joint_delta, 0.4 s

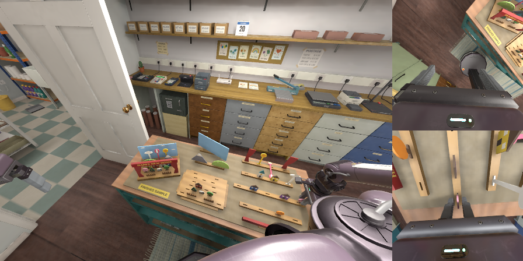R joints 64 101 -120 83 -34 11 -155, 161 -630 61, 1 0 -100, 78 -63 1, 20. L joints -16 135 20 112 -70 39 134, 418 344 431, 0 0 -100, -1 -100 0, 110. Torso joints 894. Base. Head -22 42. Camera 119 -21 775, 69 -28 -66, -38 -93 0

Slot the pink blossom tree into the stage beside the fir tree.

R500499500500501500499480 B500500500
